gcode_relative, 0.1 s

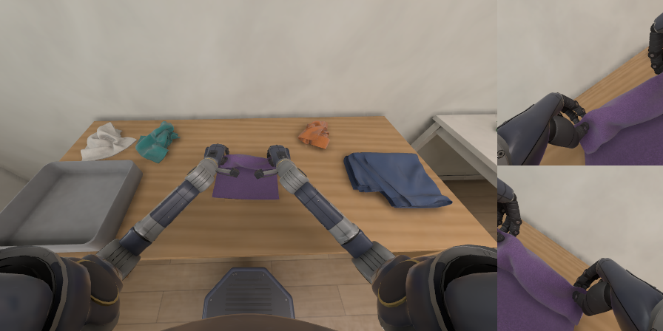R 582 -96 871, 46 11 -88, 88 6 47, 3, tips 17 40 122, 21 59 127, 5 57 126, -13 49 122, -27 50 110. L 589 106 871, 46 -11 -88, -88 6 -47, 2, tips 22 -44 121, 27 -63 127, 5 -60 126, -13 -53 122, -27 -55 109. Base. Head 0 52. Camera 109 0 1427, 62 0 -79, 0 -100 0

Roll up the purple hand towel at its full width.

T1 G91 G1 X-4.9 Y0.1 Z-2.5 A0.4 B-1.1 C0.1 S0.0
T2 G91 G1 X-5.3 Y-0.8 Z-2.5 A-0.1 B-0.6 C-0.1 S0.0
